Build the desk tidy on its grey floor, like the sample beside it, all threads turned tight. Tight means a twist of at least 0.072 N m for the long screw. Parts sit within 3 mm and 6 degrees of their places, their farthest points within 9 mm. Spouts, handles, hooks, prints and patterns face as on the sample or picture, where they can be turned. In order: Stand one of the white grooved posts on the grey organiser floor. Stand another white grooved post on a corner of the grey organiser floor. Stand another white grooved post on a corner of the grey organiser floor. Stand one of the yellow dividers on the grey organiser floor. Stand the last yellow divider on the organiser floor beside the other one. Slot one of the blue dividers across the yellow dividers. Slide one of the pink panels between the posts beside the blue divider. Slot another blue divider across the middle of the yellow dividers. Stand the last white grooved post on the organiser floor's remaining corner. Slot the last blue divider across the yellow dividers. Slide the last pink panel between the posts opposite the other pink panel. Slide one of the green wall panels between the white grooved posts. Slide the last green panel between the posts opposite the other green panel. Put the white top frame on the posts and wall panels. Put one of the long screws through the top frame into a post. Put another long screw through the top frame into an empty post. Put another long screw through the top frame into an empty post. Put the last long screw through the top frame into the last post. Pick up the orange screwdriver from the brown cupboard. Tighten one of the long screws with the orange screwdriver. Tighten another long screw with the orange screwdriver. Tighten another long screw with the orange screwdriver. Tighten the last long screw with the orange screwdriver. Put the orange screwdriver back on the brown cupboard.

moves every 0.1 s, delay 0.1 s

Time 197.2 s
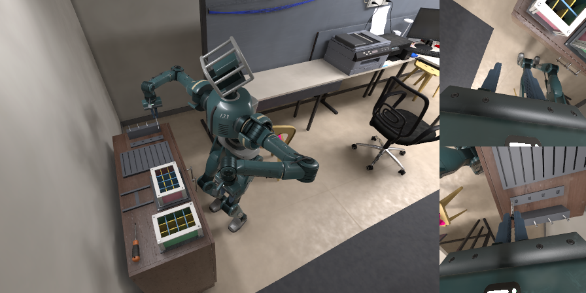C546 R396739540500600500406499466008e427699608 L507729389501600500433500574044e582681390

R522500452
R523500452
R523500452
R523500452
R522499452e471487450
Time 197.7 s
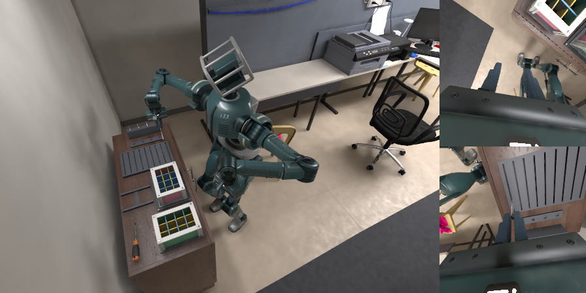C546 R408739513500600500406500466008e408695590 L507729389501600500433500575044e582681390

R522499452e475486446
R522499453
R523500453499500500500
R523500452
R523500452
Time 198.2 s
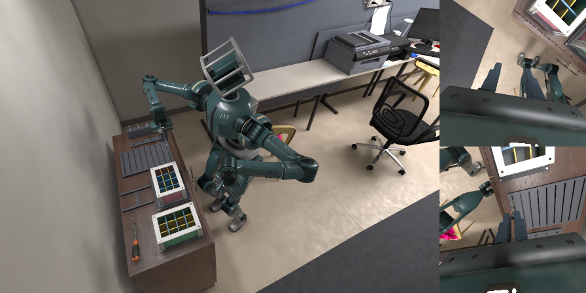C546 R419739487500600499406500466008e394689560 L507729389501600500433500575044e582682390

R522500452
R522500452e504494443
R523500452e508492446
R523499453
R522499453
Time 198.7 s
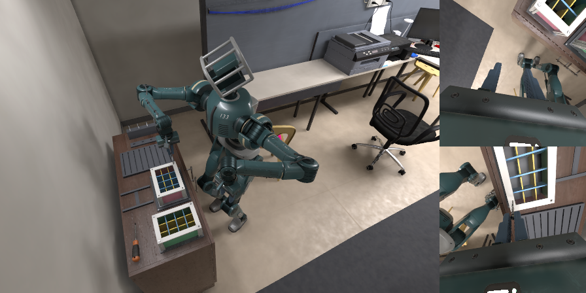C546 R431739460500600499406500466008e394686528 L507729389501600500433500575044e582682390

R522500452
R523500452
R522501454
R519506460e524501463
R515512468e520503472
